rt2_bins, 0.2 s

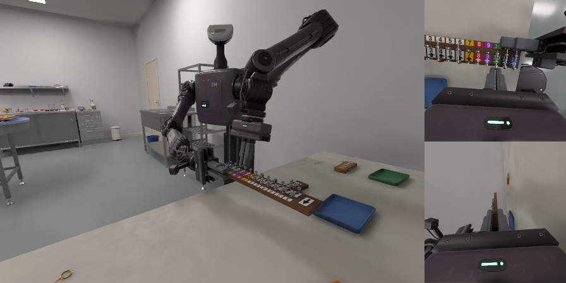R 467 382 84, 17 99 0, -5 1 -100, 12. L 404 409 104, 22 -3 -97, -15 -99 0, 2. Camera 849 722 295, -69 -69 -23, -70 71 -2

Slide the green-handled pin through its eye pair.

0 128 128 128 128 128 128 255 132 128 128 128 128 128 245
